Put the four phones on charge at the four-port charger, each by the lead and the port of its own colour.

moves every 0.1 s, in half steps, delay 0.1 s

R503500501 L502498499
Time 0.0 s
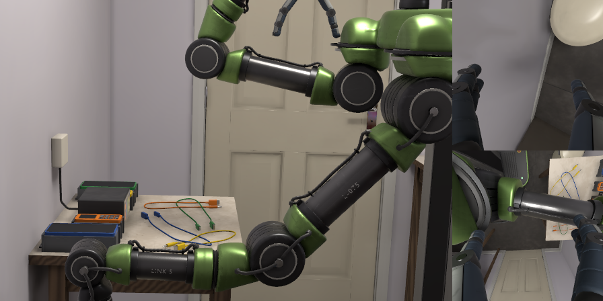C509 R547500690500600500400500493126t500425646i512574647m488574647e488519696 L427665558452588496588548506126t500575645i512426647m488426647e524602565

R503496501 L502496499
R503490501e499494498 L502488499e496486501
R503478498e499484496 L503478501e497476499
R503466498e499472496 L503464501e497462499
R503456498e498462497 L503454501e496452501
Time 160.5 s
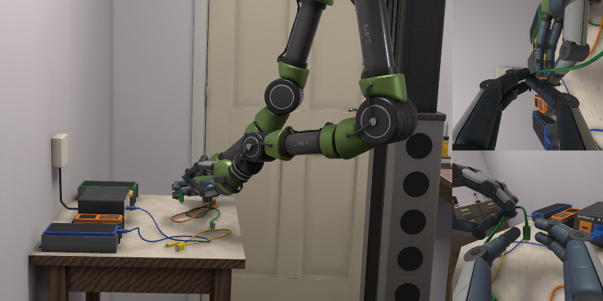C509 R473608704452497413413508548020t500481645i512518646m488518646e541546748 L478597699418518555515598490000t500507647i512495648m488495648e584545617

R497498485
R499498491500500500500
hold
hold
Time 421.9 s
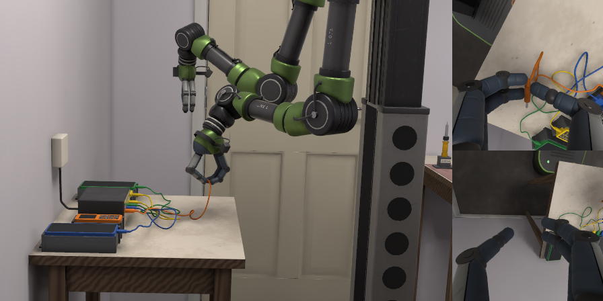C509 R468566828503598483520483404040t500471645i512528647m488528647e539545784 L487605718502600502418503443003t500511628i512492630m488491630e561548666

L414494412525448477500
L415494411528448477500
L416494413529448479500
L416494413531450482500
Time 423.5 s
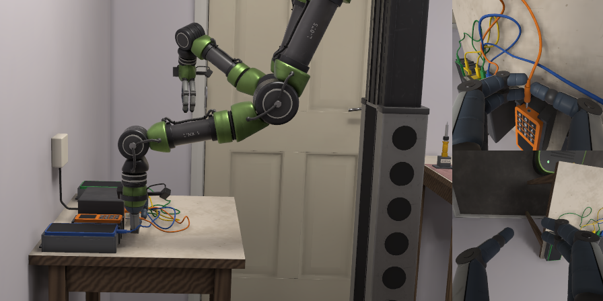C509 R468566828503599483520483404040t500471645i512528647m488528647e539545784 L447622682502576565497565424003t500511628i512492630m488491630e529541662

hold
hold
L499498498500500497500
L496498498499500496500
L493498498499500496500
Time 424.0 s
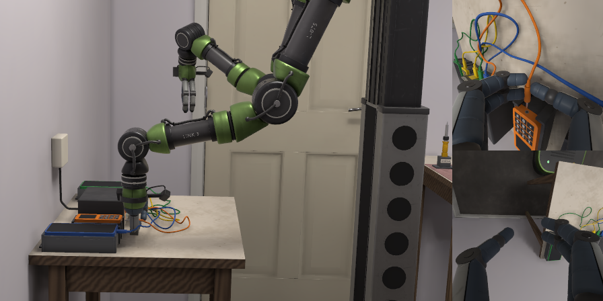C509 R468566828503599483520483404040t500471645i512528647m488528647e539545784 L447623682502576565497565424003t500511628i512492630m488491630e528541662

L493498498499500496500
hold
hold
hold
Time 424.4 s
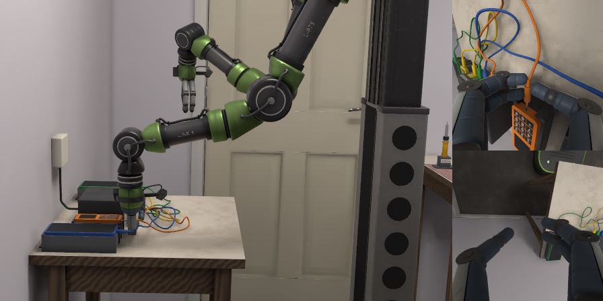C509 R468566828503599483520483404040t500471645i512528647m488528647e539545784 L445623682504576564499564424003t500511628i512492630m488491630e525540662

L502496499
L499496498
L498496497
L496496498
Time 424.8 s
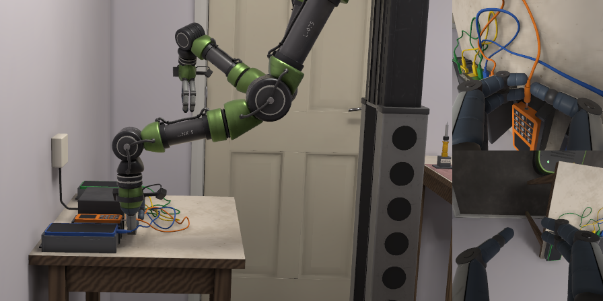C509 R468566828503599483520483404040t500471645i512528647m488528647e539545784 L445623682504576564499564424003t500511628i512492630m488491630e525540662

L496498498
L494498499
hold
hold
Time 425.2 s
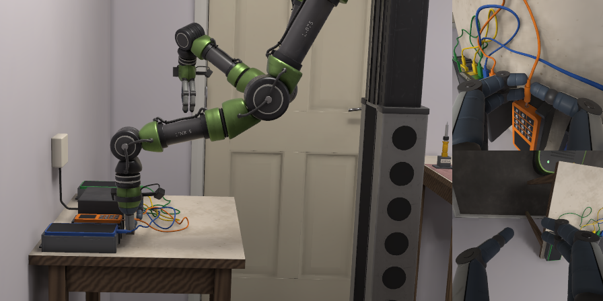C509 R468566828503599483520483404040t500471645i512528647m488528647e539545784 L444623682504576564499564424003t500511628i512492630m488491630e523539662

hold
L497498500t500493496i500505497m500506497
L494498499t500489493i500508495m500509495
L492496499i500509495m500510495
L492496499t500489493
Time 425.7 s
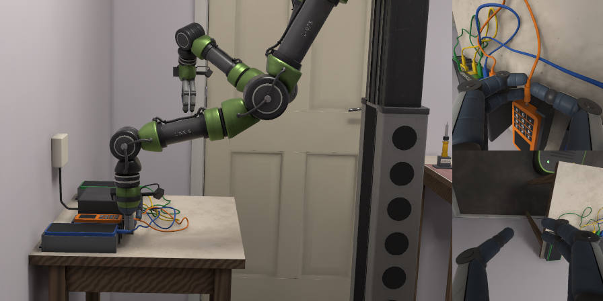C509 R468566828503599483520483404040t500471645i512528647m488528647e539545784 L444623682504576564499564424002t500511628i512492630m488491630e523539662

L489496498
L487496499m500510494
hold
hold
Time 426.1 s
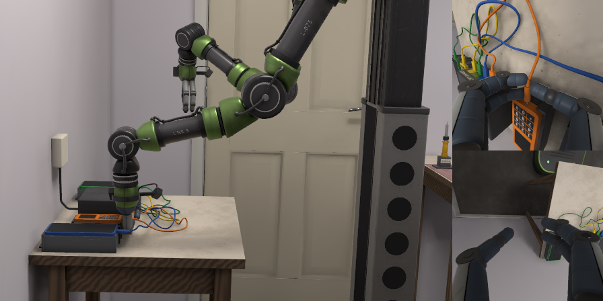C509 R468566828503599483520483404040t500471645i512528647m488528647e539545784 L443623682504576564500564424002t500511627i512492630m488491630e521538662

hold
L492496499t500486491i500511494m500512493
L489496498t500486490i500512493
L484496499m500513492
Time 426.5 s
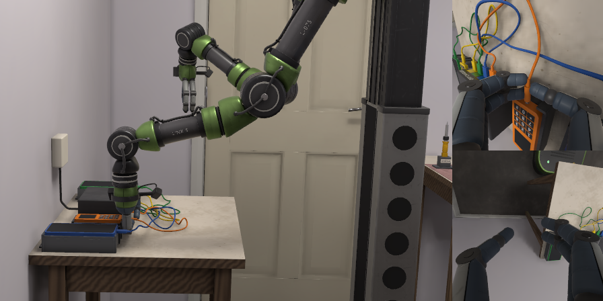C509 R468566828503599483520483404040t500471645i512528647m488528647e539545784 L442623682504576564500564424002t500510627i512492630m488491630e521538662

L484494499
L484494499
hold
hold
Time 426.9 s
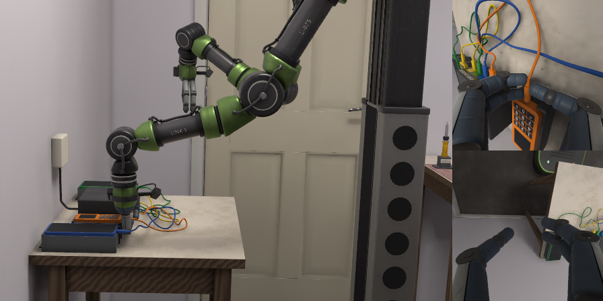C509 R468566828503599483520483404040t500471645i512528647m488528647e539545784 L442623682504576564500564424001t500510627i512492630m488491630e520537662

hold
L482492499t500484489i500514492m500515491
L479492498t500483488i500514491m500515490
hold
Li500515491
hold
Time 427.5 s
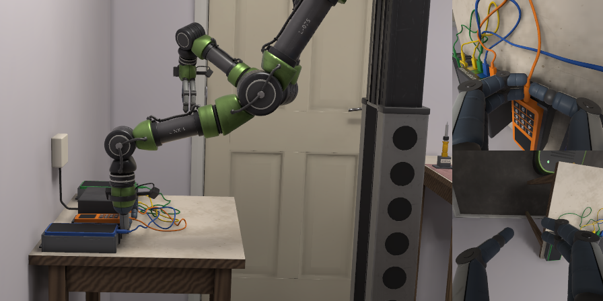C509 R468566828503599483520483404040t500471645i512528647m488528647e539545784 L441623682504576564500564424001t500510627i512492630m488491630e518536662

hold
L492496499
L496498498500500500500
L499500498
L502500499i500514491
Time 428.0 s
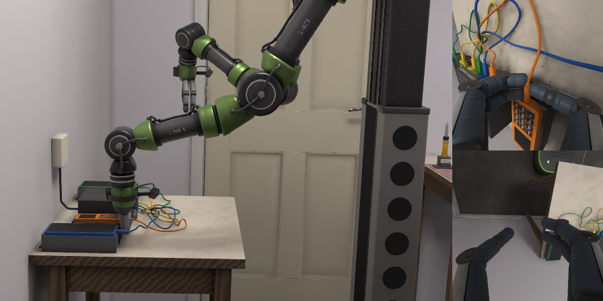C509 R468566828503599483520483404040t500471645i512528647m488528647e539545784 L441623682504576564500564424001t500510627i512492630m488491630e519537662

L502498499t500489492i500509494m500510494
Lt500499499i500500498m500501498
Lt500506502i500493500m500494500
Lt500507503i500492501m500493501
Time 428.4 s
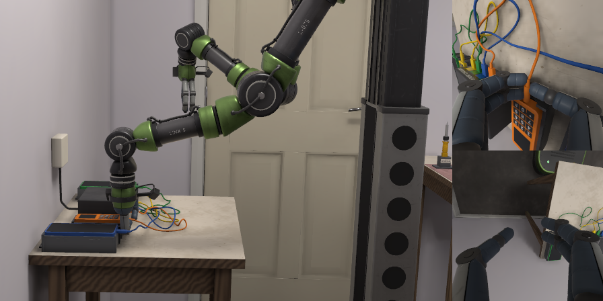C509 R468566828503599483520483404040t500471645i512528647m488528647e539545784 L441623682504576564500564423002t500510627i512491630m488490630e519537662

L502498499t500507503i500492501m500493501
Lt500504501i500497500m500497500
Li500499500m500499500
hold
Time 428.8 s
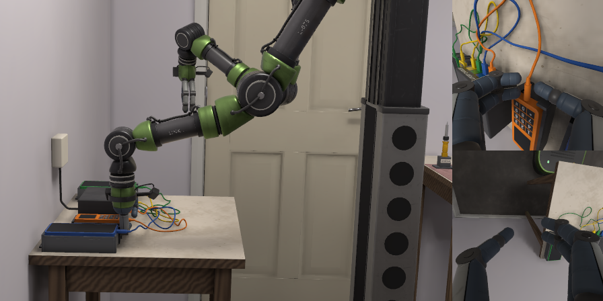C509 R468566828503599483520483404040t500471645i512528647m488528647e539545784 L441623682504576564500564423017t500518630i512483630m488483631e519537662

L505494496t500499500
L507490492
L508484487
L508480484
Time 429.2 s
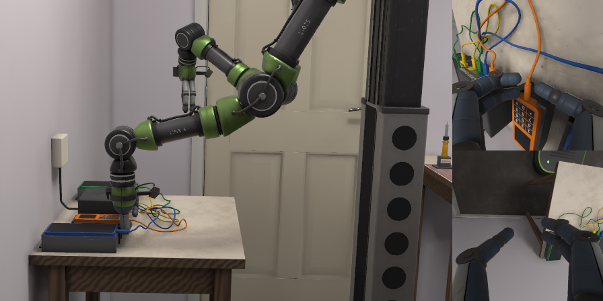C509 R468566828503599483520483404040t500471645i512528647m488528647e539545784 L441622681504576564500564423017t500517630i512483630m488483631e520537661

L507472480
L505464476
L503470480
hold
